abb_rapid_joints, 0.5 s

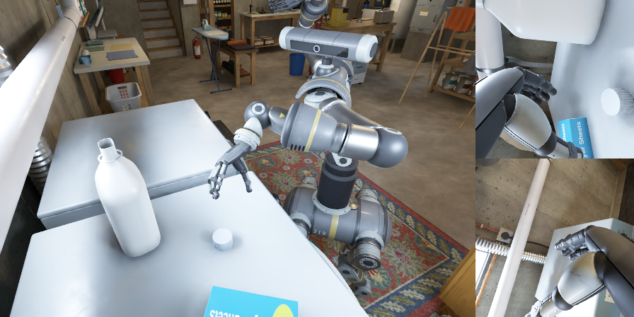R joints 136 51 -29 123 -84 90 -22, 393 -113 504, 31 95 3, 88 -27 -40, 81, tips 13 -10 103, 18 89 104, 3 90 105, -11 90 102, -24 88 86. L joints 101 127 -68 124 48 -85 27, 299 661 145, -36 53 -77, -75 -65 -10, 73, tips 13 4 104, 18 -82 105, 3 -82 105, -10 -83 102, -23 -83 88. Torso joints 189. Camera 108 1087 563, 31 -76 -57, -93 -36 -2
T_ROB_R: MoveAbsJ [136.0,51.1,-28.9,123.0,-84.4,90.0,-21.6], vmax, fine, tool0;
T_ROB_R: g_MoveTo 80.6;
T_ROB_R: Set_thumb [12.5,-10.3,103.3];
T_ROB_R: Set_index [17.8,89.0,104.3];
T_ROB_R: Set_middle [3.3,89.6,105.3];
T_ROB_R: Set_ring [-10.6,89.9,102.2];
T_ROB_R: Set_little [-23.7,87.8,85.8];
T_ROB_L: MoveAbsJ [100.8,126.9,-67.7,123.9,48.4,-84.7,26.7], vmax, fine, tool0;
T_ROB_L: g_MoveTo 73.0;
T_ROB_L: Set_thumb [12.7,3.7,104.2];
T_ROB_L: Set_index [17.6,-81.7,105.4];
T_ROB_L: Set_middle [3.4,-82.0,105.2];
T_ROB_L: Set_ring [-10.4,-82.7,102.1];
T_ROB_L: Set_little [-23.0,-82.7,88.5];
Set_torso [188.6];

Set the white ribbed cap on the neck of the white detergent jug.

T_ROB_R: MoveAbsJ [136.1,51.1,-28.9,123.0,-84.3,90.1,-21.6], vmax, fine, tool0;
T_ROB_L: MoveAbsJ [95.8,122.2,-72.6,119.5,43.1,-83.5,25.4], vmax, fine, tool0;
T_ROB_L: g_MoveTo 72.9;
T_ROB_L: Set_thumb [12.8,3.7,104.2];
T_ROB_L: Set_index [17.6,-81.9,105.4];
T_ROB_L: Set_middle [3.4,-81.8,105.2];
T_ROB_L: Set_ring [-10.4,-82.8,102.1];
T_ROB_L: Set_little [-23.3,-83.7,88.0];
